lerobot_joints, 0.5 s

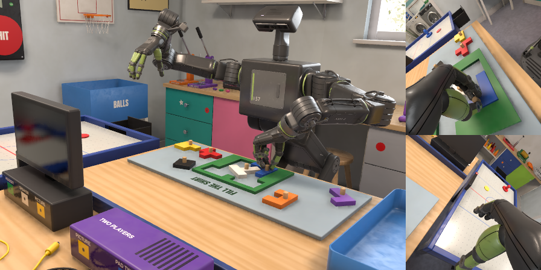R joints 104 49 -67 98 -104 98 -135, 515 -236 262, 0 0 -100, 100 0 0, 96, tips 15 -12 123, 21 106 124, 4 106 125, -13 107 122, -28 104 102. L joints 83 56 -79 78 125 -82 -68, 483 268 47, -8 -7 -99, -2 100 -7, 6, tips 15 -34 124, 24 -54 124, 6 -56 126, -10 -41 62, -22 -39 56. Torso joints 238. Base. Camera 1426 848 436, -72 -64 -27, -67 74 4
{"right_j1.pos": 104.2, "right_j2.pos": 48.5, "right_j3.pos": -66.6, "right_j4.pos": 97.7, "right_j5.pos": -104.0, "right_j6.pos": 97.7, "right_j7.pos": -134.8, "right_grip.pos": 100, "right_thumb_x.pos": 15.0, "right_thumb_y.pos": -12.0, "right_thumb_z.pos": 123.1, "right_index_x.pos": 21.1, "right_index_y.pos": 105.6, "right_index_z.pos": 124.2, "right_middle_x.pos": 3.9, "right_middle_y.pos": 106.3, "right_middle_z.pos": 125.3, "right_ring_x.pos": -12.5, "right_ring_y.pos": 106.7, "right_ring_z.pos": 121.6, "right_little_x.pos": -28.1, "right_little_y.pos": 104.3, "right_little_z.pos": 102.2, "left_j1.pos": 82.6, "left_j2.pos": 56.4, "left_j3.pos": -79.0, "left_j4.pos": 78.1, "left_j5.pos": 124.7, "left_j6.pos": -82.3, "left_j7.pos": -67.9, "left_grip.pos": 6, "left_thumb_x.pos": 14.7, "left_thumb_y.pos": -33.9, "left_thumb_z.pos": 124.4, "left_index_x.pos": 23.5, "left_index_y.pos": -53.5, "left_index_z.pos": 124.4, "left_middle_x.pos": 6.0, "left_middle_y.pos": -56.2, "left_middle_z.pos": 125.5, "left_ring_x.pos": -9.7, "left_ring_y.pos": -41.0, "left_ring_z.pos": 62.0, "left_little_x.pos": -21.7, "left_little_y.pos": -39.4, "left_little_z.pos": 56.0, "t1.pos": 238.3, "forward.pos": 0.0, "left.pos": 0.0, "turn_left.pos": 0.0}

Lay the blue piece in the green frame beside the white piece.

{"right_j1.pos": 104.2, "right_j2.pos": 48.5, "right_j3.pos": -66.6, "right_j4.pos": 97.8, "right_j5.pos": -104.0, "right_j6.pos": 97.7, "right_j7.pos": -134.7, "right_grip.pos": 100, "right_thumb_x.pos": 14.9, "right_thumb_y.pos": -12.0, "right_thumb_z.pos": 123.1, "right_index_x.pos": 21.1, "right_index_y.pos": 105.6, "right_index_z.pos": 124.3, "right_middle_x.pos": 3.9, "right_middle_y.pos": 106.3, "right_middle_z.pos": 125.3, "right_ring_x.pos": -12.6, "right_ring_y.pos": 106.7, "right_ring_z.pos": 121.6, "right_little_x.pos": -28.2, "right_little_y.pos": 104.3, "right_little_z.pos": 102.2, "left_j1.pos": 82.3, "left_j2.pos": 56.5, "left_j3.pos": -78.9, "left_j4.pos": 78.2, "left_j5.pos": 124.7, "left_j6.pos": -82.2, "left_j7.pos": -68.0, "left_grip.pos": 2, "left_thumb_x.pos": 15.9, "left_thumb_y.pos": -36.0, "left_thumb_z.pos": 123.2, "left_index_x.pos": 23.4, "left_index_y.pos": -53.1, "left_index_z.pos": 124.2, "left_middle_x.pos": 5.8, "left_middle_y.pos": -53.7, "left_middle_z.pos": 124.5, "left_ring_x.pos": -9.8, "left_ring_y.pos": -41.3, "left_ring_z.pos": 61.7, "left_little_x.pos": -21.5, "left_little_y.pos": -39.4, "left_little_z.pos": 56.0, "t1.pos": 238.3, "forward.pos": -0.1, "left.pos": 0.0, "turn_left.pos": 0.0}
